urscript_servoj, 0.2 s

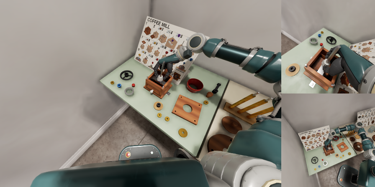R joints 99 62 -104 100 124 -56 -24, 496 -152 108, -27 16 -95, 54 84 -1, 29, tips 15 25 125, 24 68 125, 6 70 125, -10 43 56, -22 42 51. Torso joints 565. Base. Camera 123 -9 513, 54 -3 -84, -7 -100 0
servoj([1.7221, 1.0751, -1.8076, 1.7491, 2.1663, -0.9734, -0.4232])
rq_move(178)
set_thumb([0.015, 0.025, 0.125])
set_index([0.024, 0.068, 0.125])
set_middle([0.006, 0.070, 0.125])
set_ring([-0.010, 0.043, 0.056])
set_little([-0.022, 0.042, 0.051])
set_torso([0.565])
set_base([0.000, 0.000, 0.0000])

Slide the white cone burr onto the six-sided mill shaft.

servoj([1.7881, 1.0746, -1.8167, 1.7501, 2.1923, -1.0109, -0.3995])
rq_move(166)
set_thumb([0.015, 0.022, 0.125])
set_index([0.024, 0.070, 0.125])
set_middle([0.006, 0.072, 0.125])
set_ring([-0.010, 0.041, 0.060])
set_little([-0.021, 0.040, 0.053])
set_base([0.000, 0.000, 0.0005])
